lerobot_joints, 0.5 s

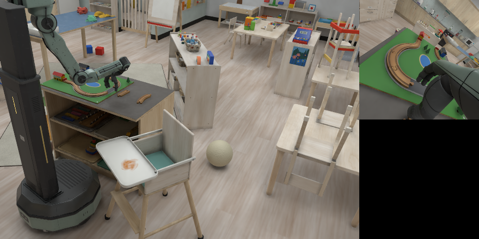R joints 14 18 84 38 -108 -92, 552 -1 62, -1 0 -100, 2 100 0, 70, tips 19 11 149, 31 100 150, 8 101 150, -13 48 79. Torso joints 673. Base. Camera -897 -1673 1095, 70 49 -51, 60 -79 7
{"j1.pos": 14.3, "j2.pos": 18.5, "j3.pos": 84.1, "j4.pos": 38.1, "j5.pos": -108.2, "j6.pos": -92.5, "grip.pos": 61, "thumb_x.pos": 19.1, "thumb_y.pos": 11.0, "thumb_z.pos": 148.6, "index_x.pos": 30.7, "index_y.pos": 100.3, "index_z.pos": 149.9, "middle_x.pos": 8.5, "middle_y.pos": 101.0, "middle_z.pos": 150.1, "ring_x.pos": -13.3, "ring_y.pos": 48.1, "ring_z.pos": 79.3, "t1.pos": 673.3, "forward.pos": 0.0, "left.pos": 0.0, "turn_left.pos": 0.0}

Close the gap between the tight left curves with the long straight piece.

{"j1.pos": 16.2, "j2.pos": 32.9, "j3.pos": 58.3, "j4.pos": 34.9, "j5.pos": -104.5, "j6.pos": -107.7, "grip.pos": 61, "thumb_x.pos": 19.2, "thumb_y.pos": 11.4, "thumb_z.pos": 148.6, "index_x.pos": 30.7, "index_y.pos": 100.5, "index_z.pos": 149.9, "middle_x.pos": 8.4, "middle_y.pos": 101.2, "middle_z.pos": 150.1, "ring_x.pos": -13.3, "ring_y.pos": 48.8, "ring_z.pos": 79.0, "t1.pos": 673.3, "forward.pos": 0.0, "left.pos": 0.0, "turn_left.pos": 0.0}
